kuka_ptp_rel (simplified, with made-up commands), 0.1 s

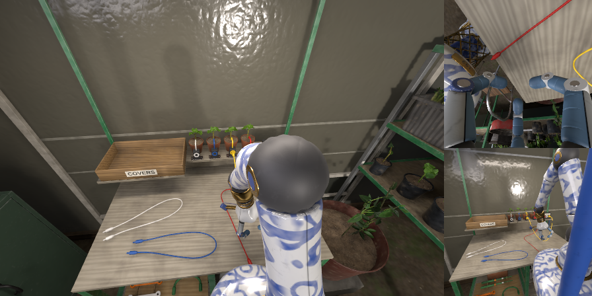R joints -30 15 -23 134 -10 43 67, 343 -10 142, -13 -24 -96, 63 -77 10, 40, tips 0 -28 133, 25 14 133, -25 14 133. Torso joints 578. Base. Camera 25 142 795, 78 -8 -62, -10 -99 0

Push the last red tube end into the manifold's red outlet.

PTP_REL {A1 -0.85, A2 1.19, A3 -0.41, A4 2.25, A5 1.87, A6 -2.76, A7 5.68}
GRIP(40.6)
